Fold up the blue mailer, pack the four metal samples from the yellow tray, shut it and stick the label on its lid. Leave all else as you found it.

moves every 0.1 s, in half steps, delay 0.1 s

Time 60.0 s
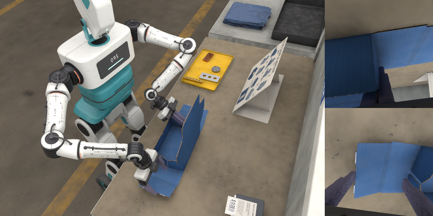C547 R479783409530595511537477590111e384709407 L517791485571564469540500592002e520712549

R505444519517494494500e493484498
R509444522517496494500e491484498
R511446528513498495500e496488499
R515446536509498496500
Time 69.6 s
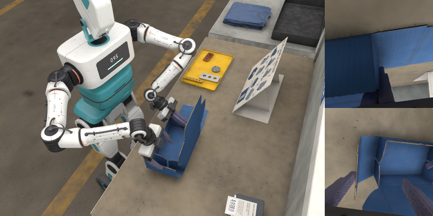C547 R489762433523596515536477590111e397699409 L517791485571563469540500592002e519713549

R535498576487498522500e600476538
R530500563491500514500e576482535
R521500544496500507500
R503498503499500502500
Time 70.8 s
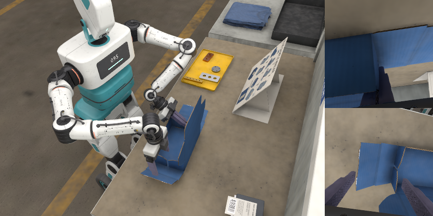C547 R480760410505600503539495592111e401694411 L517791485571563469540500592002e519713549

R461504405496500507500
R465502416496500507500
R471502431495500505500
R484502461497500503500
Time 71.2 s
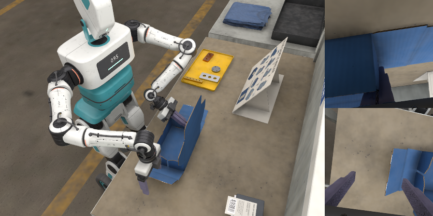C547 R472761391500600501539499592111e399695410 L517791485571563469540500592002e519713549

hold
R502500500
hold
R499504496500500500460e500494500
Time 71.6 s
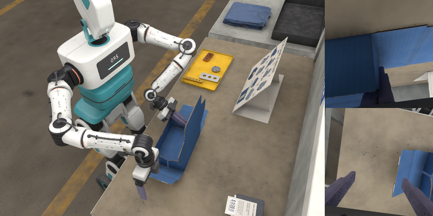C547 R471761389499600500539500592111e399695410 L517791485571563469540500592002e519713549

R494532483500500500460e498506499
R489562470500502500460
R490568476
R499554496
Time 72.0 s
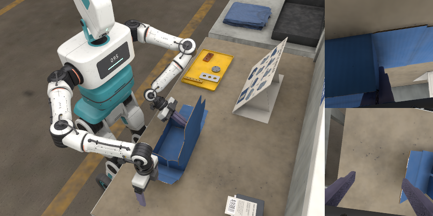C547 R469772385499600501540500592090e399699409 L517791485571563469540500592002e519713549

R509534520498500499473
R518516541
R527490559500500500500
R532470573e516480506
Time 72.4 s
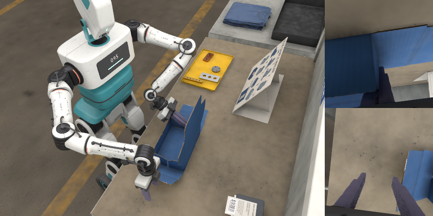C547 R472775393499600500540501592062e400701410 L517791485571563469540500592002e519713549

R536472580e525480508
R534486580e527488510
R533490576
R532490573
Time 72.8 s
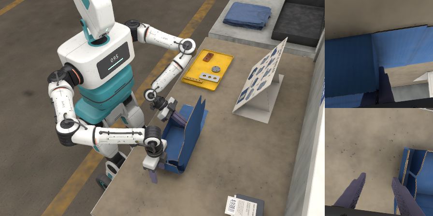C547 R480770410499600500540501592063e405697412 L517791485571563469540500592002e519713549

R529494569
R528504563
R524520558
R522520550
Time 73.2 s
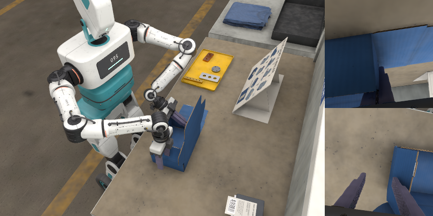C547 R486770424499600500540500592063e412698415 L517791485571563469540500592002e519713549

R521520546e526502514
R521520546
R519524545 L500504498
R518532539
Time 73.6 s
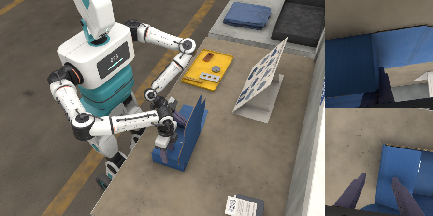C547 R490775433499600499540501592063e417699418 L517791485571563469540500592002e519713549

R513534528
R508534515
R503532503
R499532496
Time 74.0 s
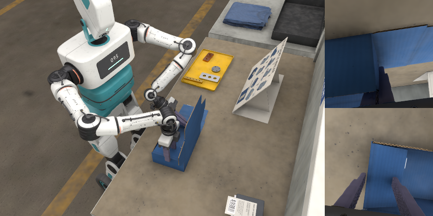C547 R492782437500600500540500592063e420703419 L517791485571563469540500592002e519713549

R495532489
R491530481
R488528474
R489524472498500499500
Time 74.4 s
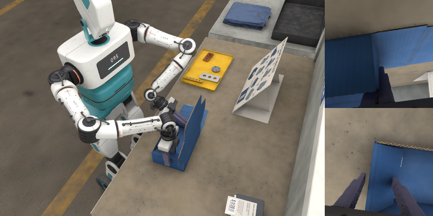C547 R490788434500600500540500592063e418706418 L517791485571563469540500592002e519713549

R495516479493500489500
R501508487489500478500e459494477
R505504495486500468500e450490473
R505502497486500466500
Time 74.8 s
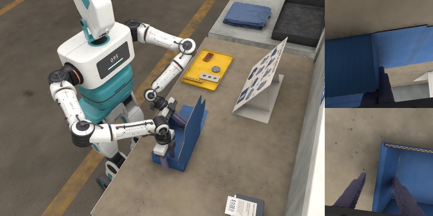C547 R490790431519598492540500592063e410706414 L517791485571563469540500592002e519713549

R507502496486500466500
R509502494486500466500
R511504493486500466500
R513504493484500467500
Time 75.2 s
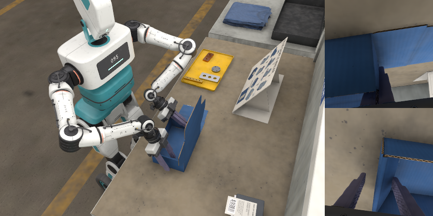C547 R492790431540590482540500592063e400708410 L517791485571563469540500592002e519713549

R511502495487500470500
R509500496490500476500
R505502497492500485500
R503502497
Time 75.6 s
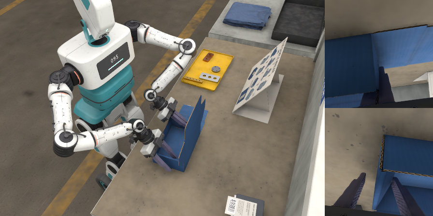C547 R493790430556579476540500592063e395713409 L517791485571563469540500592002e519713549

hold
hold
R501500498500500500460
R501500498500500500460
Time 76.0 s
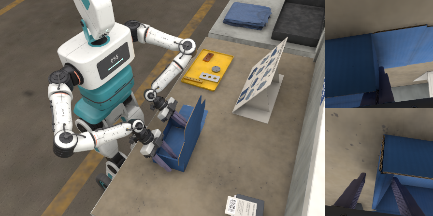C547 R493790430556579476540500592063e395713409 L517791485571563469540500592002e519713548

R500500498500500500460
R500500498498500500460
R499502496498500500474
hold
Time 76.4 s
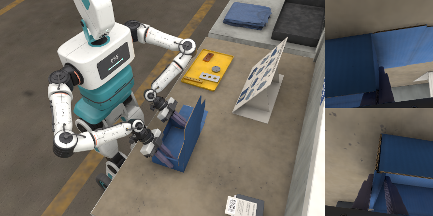C547 R494790431557579477539499592026e395713409 L517791484571563469540500592002e519713548

R498502492
hold
hold
hold
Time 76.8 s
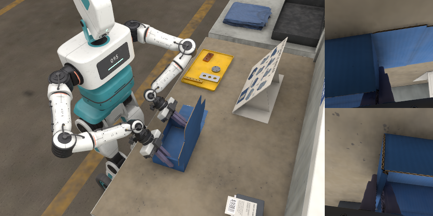C547 R493790429557579476540499592009e394713409 L517791484571563469540500592002e519713548

hold
R501508504499500502497 L500504502501500504528
R502512501
R502516501
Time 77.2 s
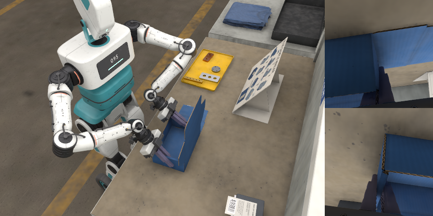C547 R494790430556579475540501592009e395713409 L517791485571564470539500592023e519713549

R502520500
R502524500500500500500
R501526498 L500496498
R501528498 L492472502
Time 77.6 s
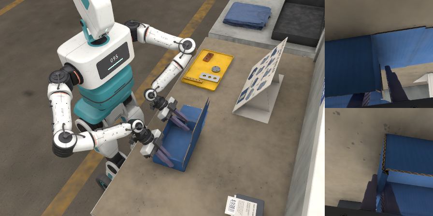C547 R494790430557579475539500592009e395713409 L517791485570564470540500592030e520713549

R501528498500500502500 L483442506e504466501
L476424504501502504500e505454503
L472422494501502512500e506452509
L476440471501506531500e513456530
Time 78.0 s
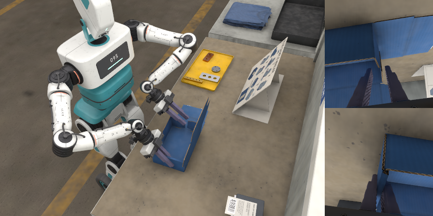C547 R494790430557579475539501592009e395713409 L511775486567567469541502591030e521704550

Re505510503 L480460443501510549500e517462545
L484470426502512561500
L482474418502514567500
L483474422498514562500
